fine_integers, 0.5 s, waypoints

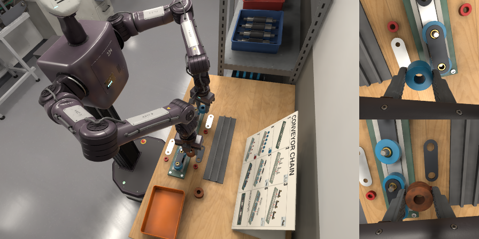R 499 -133 86, 0 1 -100, 100 1 0, 41. L 491 113 88, 0 0 -100, -94 34 0, 40. Base. Camera 692 -545 944, -28 53 -80, 94 31 -12
49933,-13330,8626,-22084,-22289,-80,4136,49052,11327,8756,17996,-25749,-30,4030,0,0,0

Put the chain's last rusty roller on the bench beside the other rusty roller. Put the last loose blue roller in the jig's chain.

53190,-22148,4888,-22182,-22235,-1,3156,45342,663,9405,21622,-22791,-79,125,-32,-46,-2
